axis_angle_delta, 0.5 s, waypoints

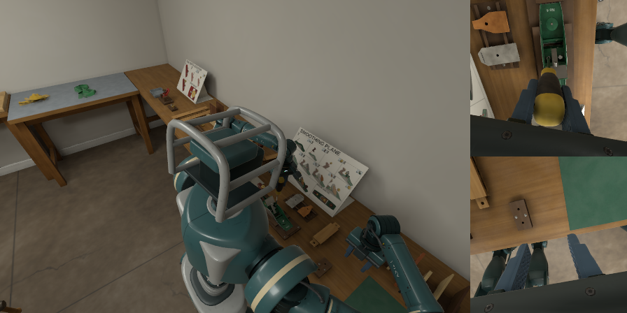R 369 -267 1068, -1 1 -100, 1 -100 -1, 50. L 401 139 1062, 0 0 -100, -95 32 0, 29. Base. Camera -167 -328 1826, 43 63 -65, 83 -56 0

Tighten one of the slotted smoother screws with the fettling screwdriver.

right position: 0.0 0.0 0.0
left position: 0.1 0.0 -0.1; rotation: 0.00 0.01 -1.00 36.4; gripper: 0.1
base: 0.0 0.0 0.0
